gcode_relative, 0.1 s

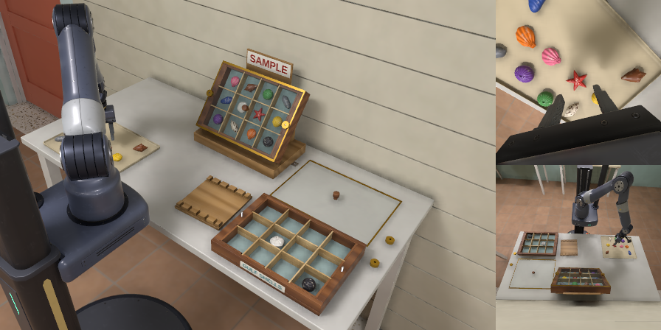R 353 368 871, 0 1 -100, 81 -58 0, 58. Base. Camera -460 -880 1840, 64 47 -61, 61 -79 3

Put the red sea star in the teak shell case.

G4 P0
